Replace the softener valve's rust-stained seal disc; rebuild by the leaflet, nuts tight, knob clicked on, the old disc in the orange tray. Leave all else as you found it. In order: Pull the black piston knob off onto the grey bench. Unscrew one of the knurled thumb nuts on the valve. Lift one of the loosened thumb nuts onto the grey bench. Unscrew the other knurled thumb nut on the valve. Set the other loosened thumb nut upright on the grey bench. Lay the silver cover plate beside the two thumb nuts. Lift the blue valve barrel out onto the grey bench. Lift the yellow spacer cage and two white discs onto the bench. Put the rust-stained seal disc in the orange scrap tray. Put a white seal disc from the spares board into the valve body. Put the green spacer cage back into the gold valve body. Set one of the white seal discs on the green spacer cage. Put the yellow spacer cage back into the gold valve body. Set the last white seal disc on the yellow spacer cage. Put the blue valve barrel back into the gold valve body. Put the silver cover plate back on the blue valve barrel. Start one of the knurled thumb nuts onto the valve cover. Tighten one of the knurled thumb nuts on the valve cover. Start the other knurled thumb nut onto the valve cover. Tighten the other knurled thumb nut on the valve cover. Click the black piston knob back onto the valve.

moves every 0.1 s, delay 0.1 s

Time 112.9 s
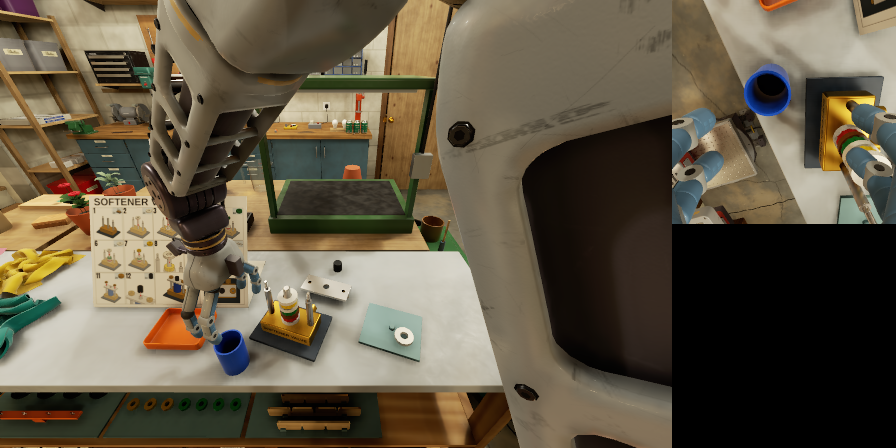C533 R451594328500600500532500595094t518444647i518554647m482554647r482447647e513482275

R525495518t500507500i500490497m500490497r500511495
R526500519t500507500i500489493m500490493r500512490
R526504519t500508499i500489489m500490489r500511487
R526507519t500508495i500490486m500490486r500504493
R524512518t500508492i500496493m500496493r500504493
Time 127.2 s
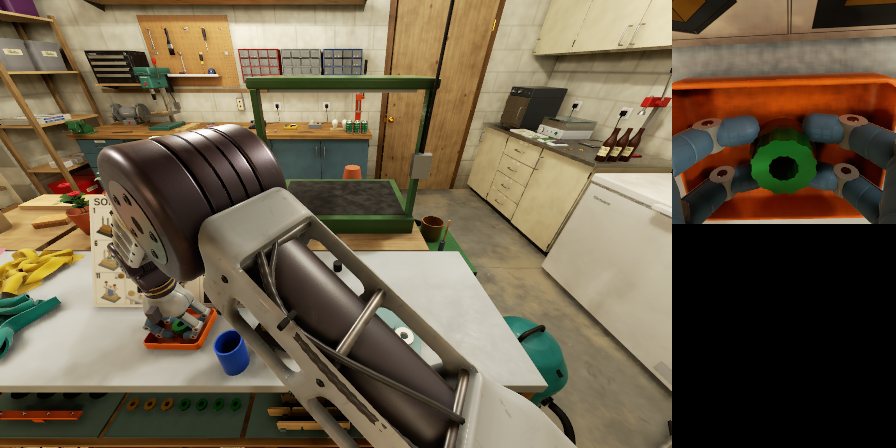C533 R406638342500600500600500498026t518477630i518520630m482519630r482480630e471524297

hold
R500500500t500501500i500498499m500498499r500502499
R500501500t500501500i500499500m500499500r500501500
Rt500499500i500501500m500501500r500499500
hold
Rt500499500i500501500m500501500r500499500
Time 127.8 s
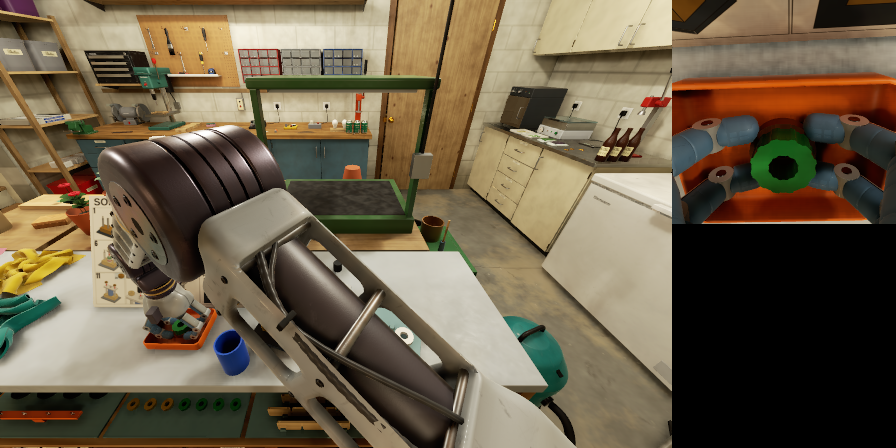C533 R406638342500600500600500498028t518476630i518521631m482520631r482479631e471524297

R500499500t500498500i500501500m500502500r500499500
R500490500t500494500i500506500m500506500r500495500
R500477500500499500500t500492500i500511500m500511500r500491500
R503462500500497500500t500496500i500508500m500508500r500493500
R508453500500495500500i500504500m500504500
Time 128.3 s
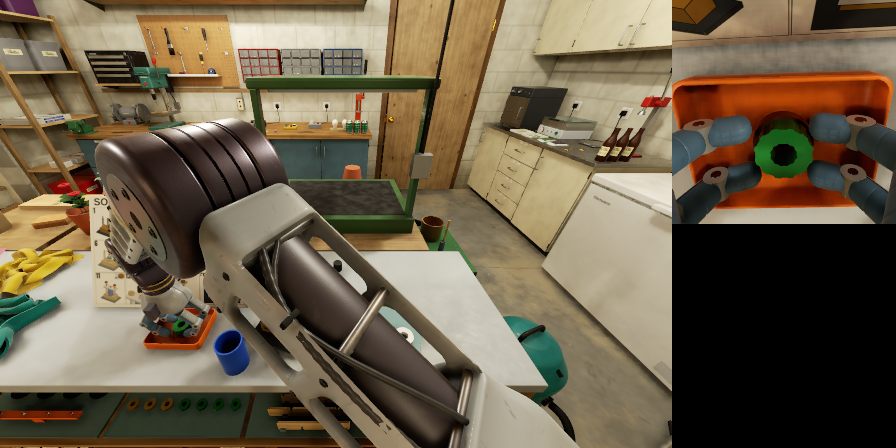C533 R406631342500600500600500499043t518469630i518528631m482528631r482472631e473520295

R518449500500492500500t500501500
R528452499500491500500
R538457499500491500500
R544462499500491499500
R548468498500491499500
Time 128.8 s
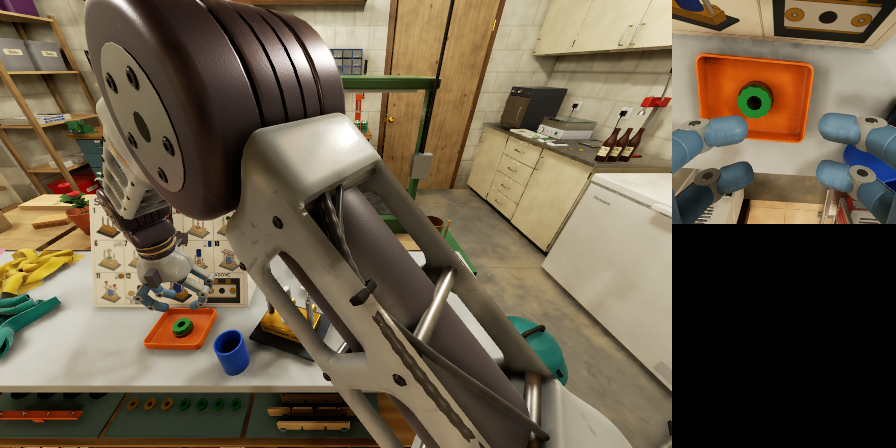C533 R419607341499600500599501513044t518470630i518530631m482530631r482470631e489501289

R551473498500491499500
R554478498500491499500
R555482498499491499500
R556486498499491499500
R557488498500491499500
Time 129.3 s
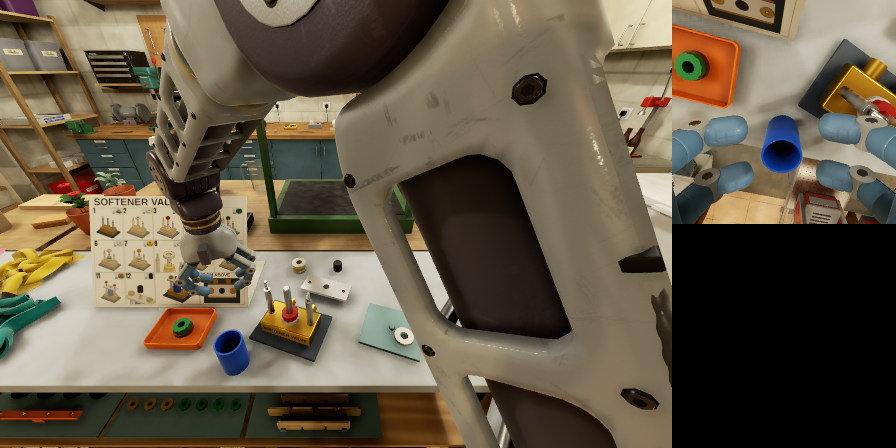C533 R447595340500600500595500530044t518470630i518530631m482530631r482470631e509486282

R557491498500491500500
R557494498500491500500
R558497498500491499500
R558499498500491499500
R558503498500491499500
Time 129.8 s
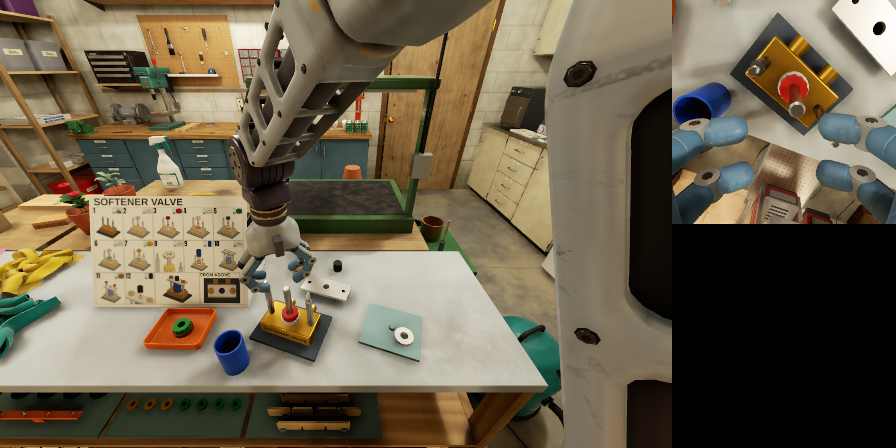C533 R477591339499600500589501545044t518470630i518530631m482530631r482470631e526478274

R558505498500491499500
R558508498500491499500
R557512498500491499500
R556517498500491499500
R554520498501491499500
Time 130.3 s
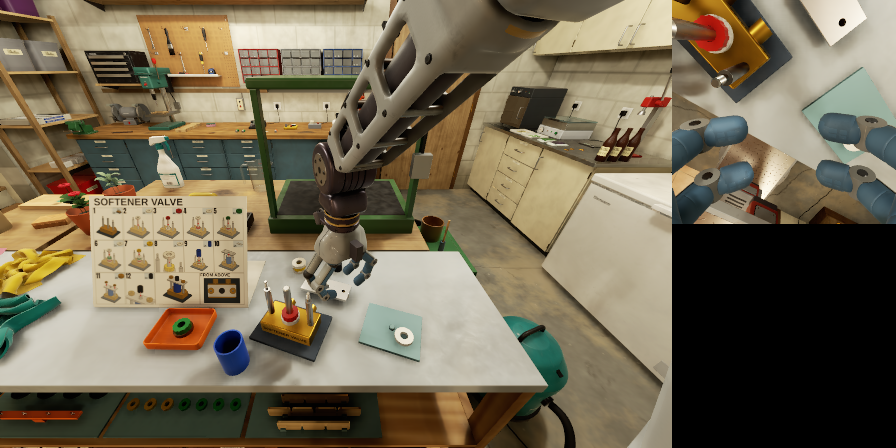C533 R507596338499600500580501559044t518470630i518530631m482530631r482470631e537475269

R552525498501491499500
R549530498500491499500
R544538498500491499500
R538543498500491499500
R530548499500491499500
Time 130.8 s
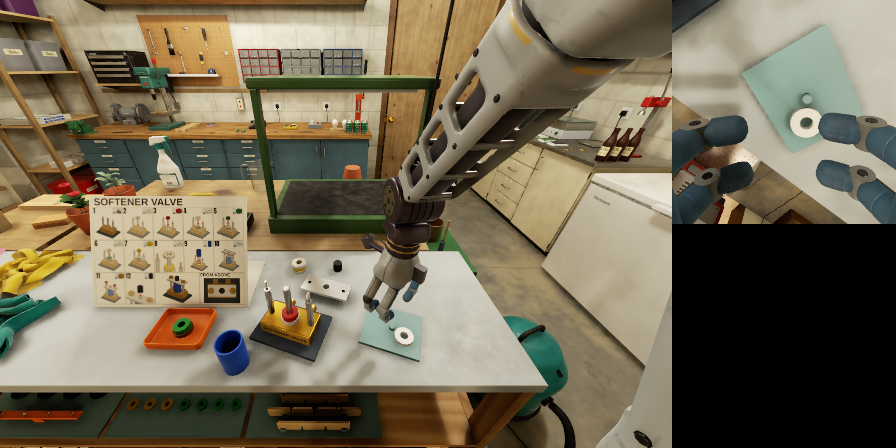C533 R533612336499600500570501572044t518470630i518530631m482530631r482470631e542478278

R522549500501491499500
R512543499501493499500
R505532499501495499500
R502517500
R501505500500499500500
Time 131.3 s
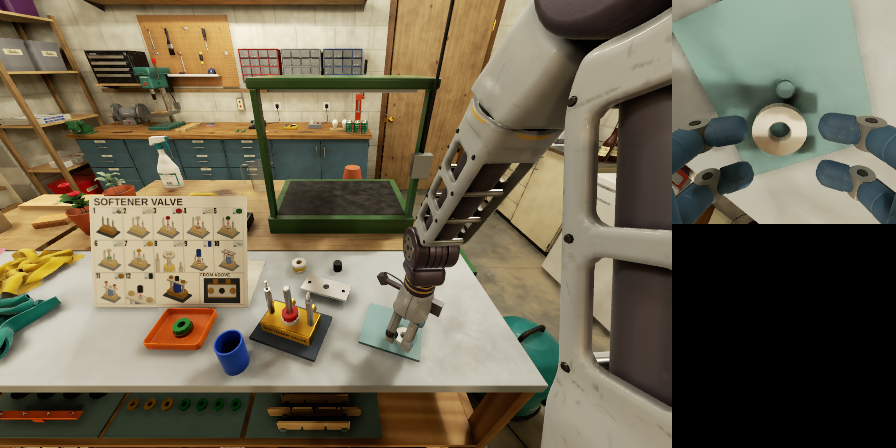C533 R541633336500600500560500580044t518470630i518530631m482530631r482470631e543485296

hold
hold
R497500500t500499500i500501500m500501500r500499500
R495500499i500502500m500502500r500498500
R496500499
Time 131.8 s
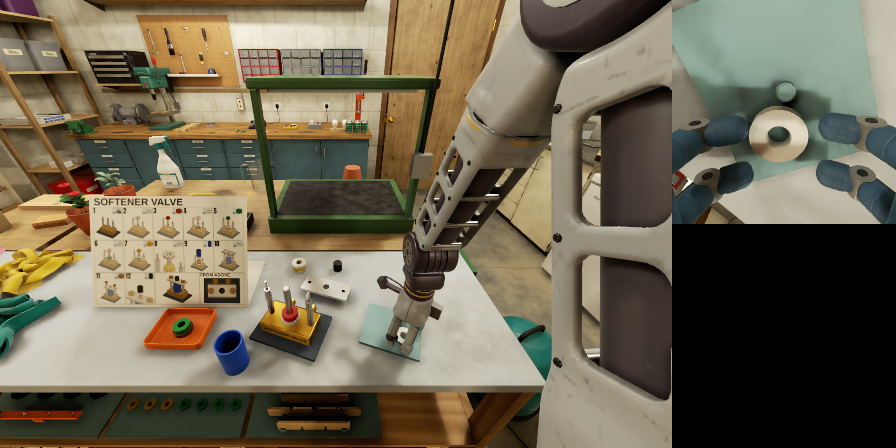C533 R540633336500600500560500580045t518469630i518530631m482530631r482470631e543485296

Rt500499500i500501500
hold
hold
R500507500t500504500i500496500m500496500r500504500
R500512500i500495500m500495500r500505500
R500510500t500504500i500495500m500495500r500505500
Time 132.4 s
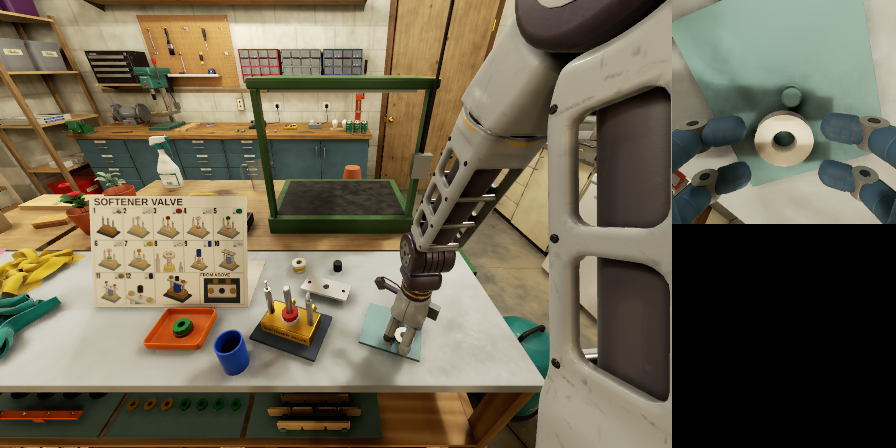C533 R539635336500600500560500580044t518470630i518530631m482530631r482470631e542487298

Rt500505500i500495500m500495500r500505500
Ri500495500m500495500r500505500
Ri500495500m500495500r500505500
Rt500502500i500495500m500495500r500505500
Rt500502500i500495500m500495500r500505500
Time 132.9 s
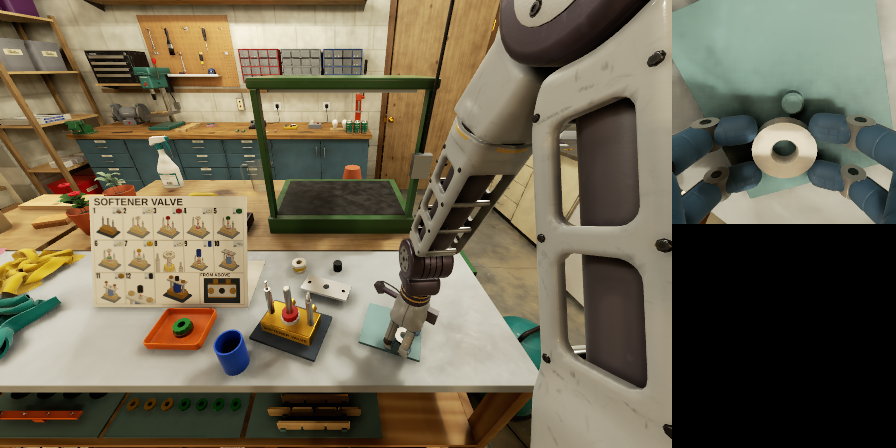C533 R539637336500600500560500580030t518476630i518523631m482523631r482477631e542487299

Rt500503500i500495500m500495500r500505500
Rt500503500i500499500m500495500r500501500
Rt500499500i500498499m500499499r500502499
R500500500t500501498i500495497m500496497r500505497
R500496500t500504498i500492496m500493496r500509496
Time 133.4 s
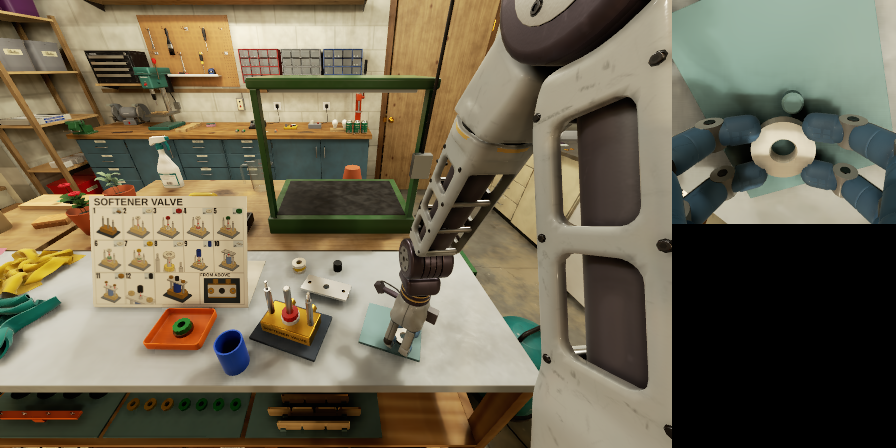C533 R539636336500600500560500580026t518477631i518520631m482519631r482480631e542487299

R500490500
R497481501500499500500
R493474501500498500500
R482466502500496500500
R471462503500495500500
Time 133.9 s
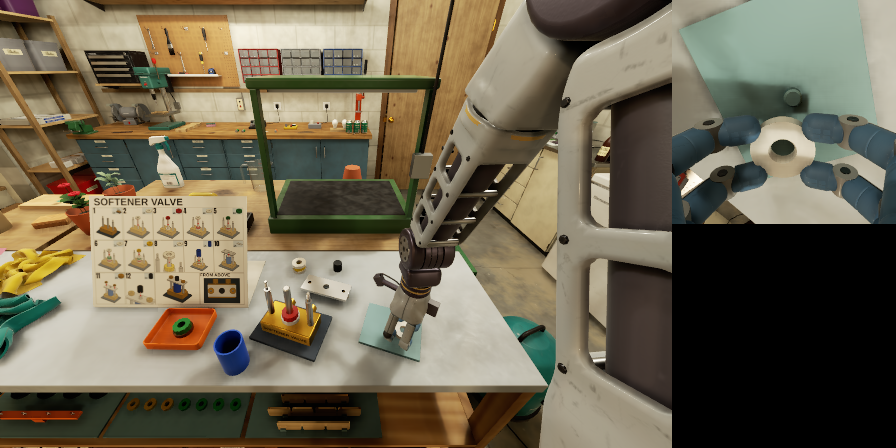C533 R537627336500600500558500581026t518478630i518520631m482519630r482480631e541482289

R462462503500495500500
R459465504500495500500
R457468505499494500500
R456470505499494501500
R454472505500494501500
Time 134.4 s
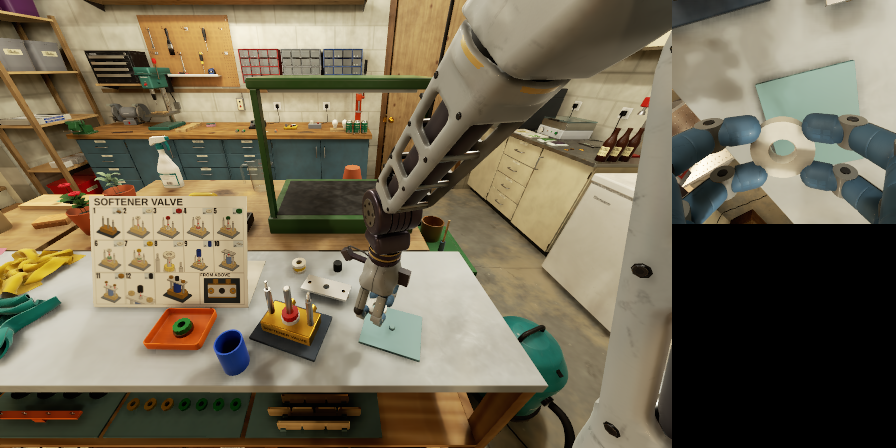C533 R517609338501600500549500587026t518478630i518519631m482519630r482480631e536477276

R453473504500494501500
R451475505499494500500
R451478505499495500500
R449482505500495501500
R450487505500494501500
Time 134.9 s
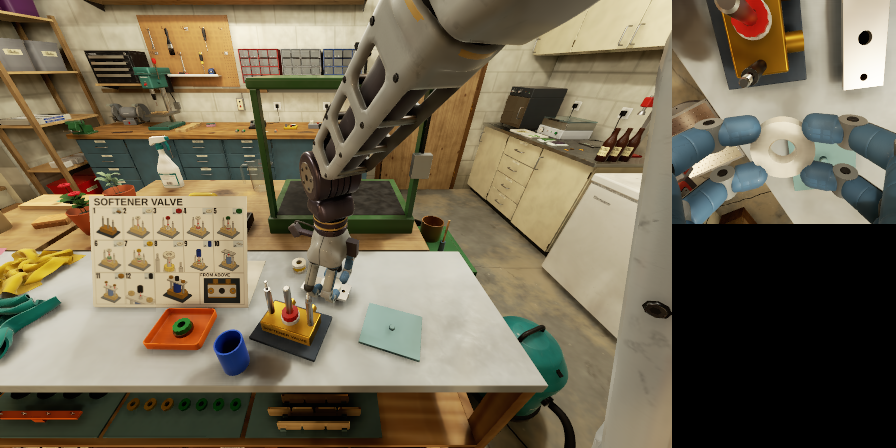C533 R492596341501600500540500591026t518478630i518519630m482519630r482480631e529478275

R454497505500495501500
R462506504500496501500
R475513502500497500500
R488516501500497500500
R496511501
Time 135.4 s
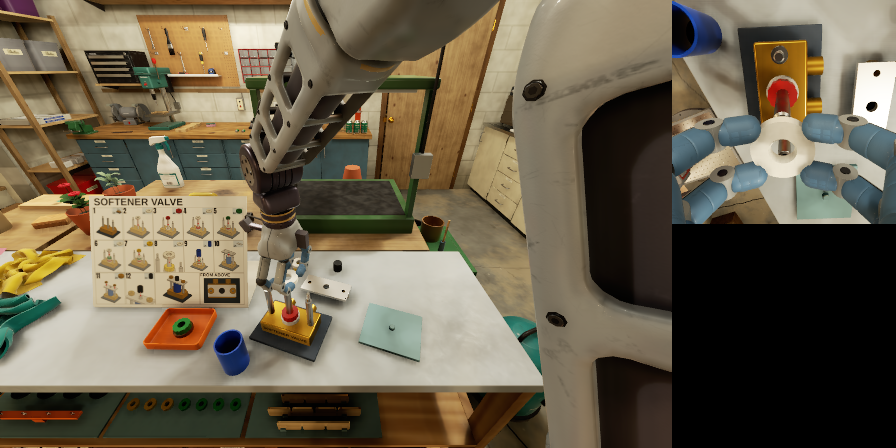C533 R473597343501600500533500594026t518478630i518519630m482519630r482480631e519482281

hold
R500500500
hold
hold
R501502500
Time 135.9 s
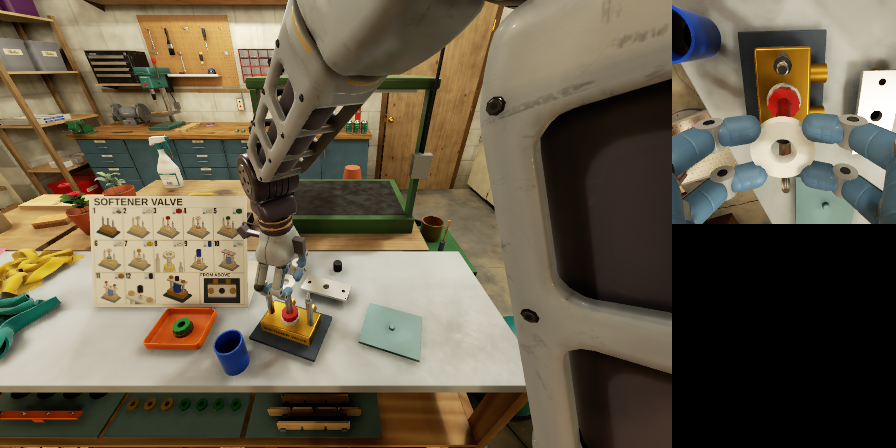C533 R472599343500600500532500595026t518478630i518520631m482519630r482480631e519482281

R501505500
R501508500
R500510500
R500511500
R500513500
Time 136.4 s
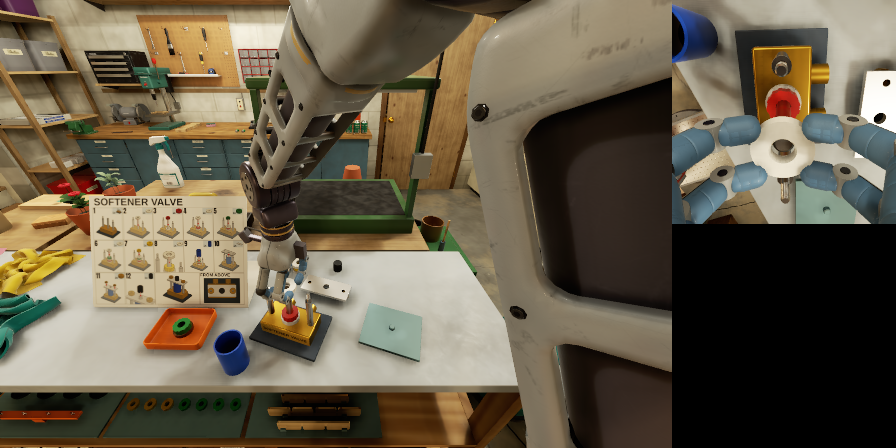C533 R473603343500600500532500595026t518478630i518520631m482519630r482480631e518483283

R500520500
R500526500
R500530500
R500529500t500504498m500494498r500509495
R500525500
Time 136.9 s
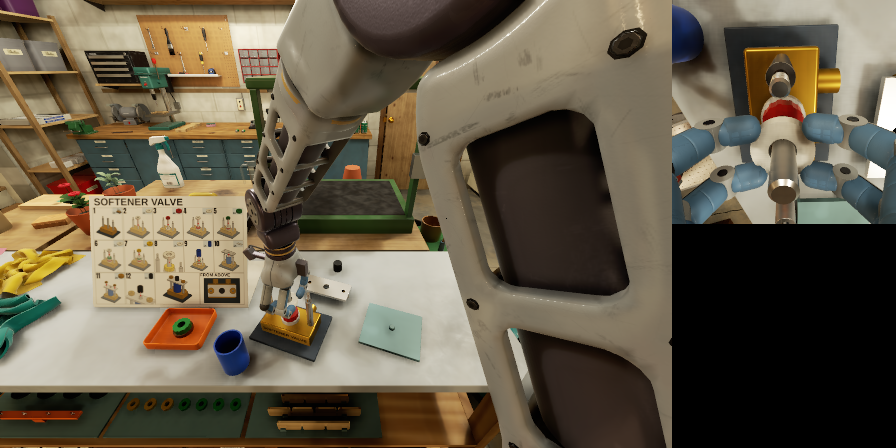C533 R473616343500600500532500595026t518478630i518520631m482519630r482480631e513488289

R500517500
R500509500
hold
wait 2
R500501500t500502499i500496498m500497499r500505498
Rt500499500i500499500m500499500r500501500
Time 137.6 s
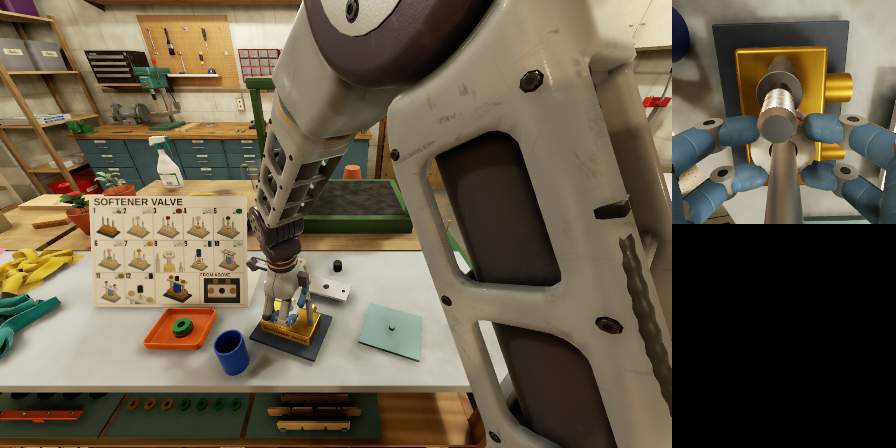C533 R473621343500600500532500595026t518478630i518520631m482519630r482480631e511490292

Ri500501500m500501500r500499500
Rt500499500
Rt500499500i500502500m500502500r500498500
R500499500t500498500i500502500m500502500
R500491500t500495500i500505500m500506500r500495500
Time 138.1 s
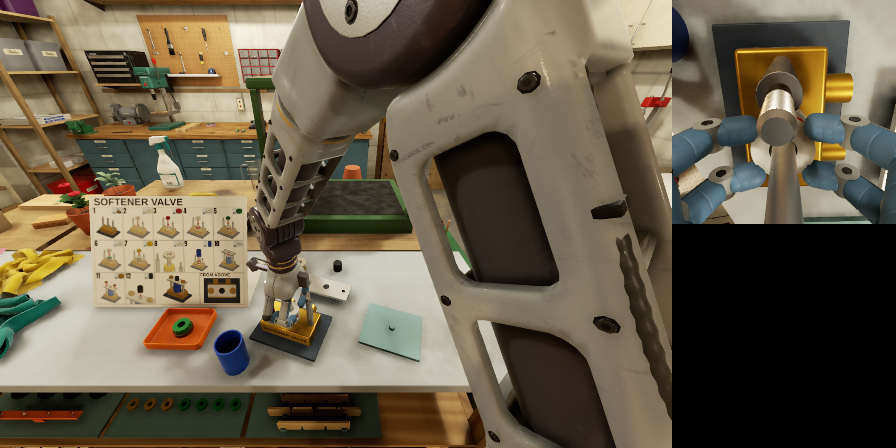C533 R473621343500600500532500595029t518477630i518521631m482521631r482479631e511490292

R500480500t500494500i500507500m500507500r500493500
R500465500t500496501m500506500
R500455500
R499453500500502500500
R495459500499505500500t500501500
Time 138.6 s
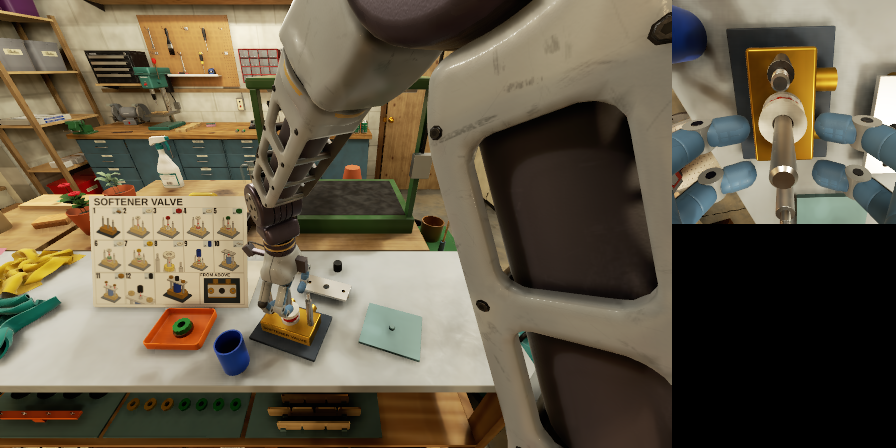C533 R473605343500600501532500595041t518471631i518528631m482528631r482472631e518483283

R482470500499510500500
R468481499500515500500
R456493499500520500500
R449501499500522500500
R445510499499523500500
